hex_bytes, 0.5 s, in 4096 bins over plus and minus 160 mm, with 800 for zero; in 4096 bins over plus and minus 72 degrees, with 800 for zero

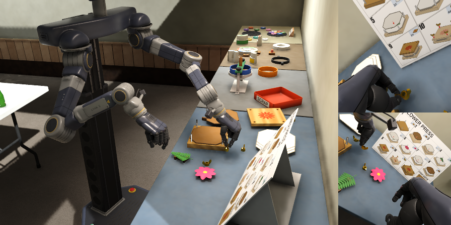R -72 655 1076, 0 100 0, 94 0 -34, 17, tips 14 24 124, 15 69 125, 7 43 74, -10 40 66, -21 39 60. L 217 743 1207, -9 100 3, -96 -9 26, 0, tips 15 -38 124, 16 -52 126, 6 -44 63, -10 -41 57, -22 -41 51. Base. Camera 1658, -2 44 90, 100 5 0

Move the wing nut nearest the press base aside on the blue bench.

8078007FE800800800D398008008008008008008008008008008008008008008008567E59E280180A802FFF8008008008008008008008008008008008007FD7F77F4800800800
